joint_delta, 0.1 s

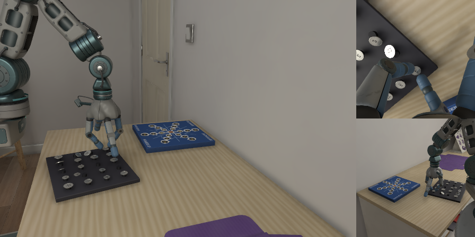R joints 51 -38 14 134 0 32 -18, 438 -191 41, 0 0 -100, 100 9 0, 13, tips 0 -16 157, 124 0 138, 0 16 158, -124 0 138. Torso joints 547. Base. Camera 321 -1077 403, 38 88 -29, 92 -39 3

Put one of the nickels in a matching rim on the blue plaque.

R500500503501500495500501i499500501m500500500r500500500 B500500500
